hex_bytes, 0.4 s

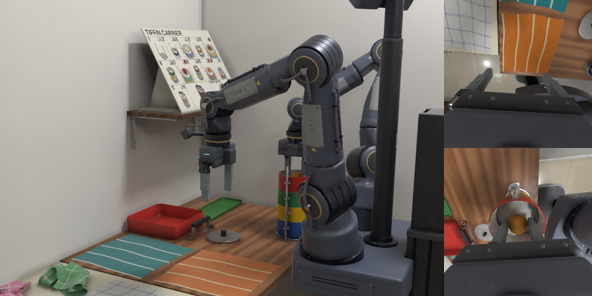R 240 430 1790, 0 100 0, 88 0 -48, 41. L -9 378 1417, 0 100 0, 47 0 88, 110. Base. Camera 625, 0 18 98, 100 -1 0

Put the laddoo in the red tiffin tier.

8097FD835800800800A29800800800800800800000800800800
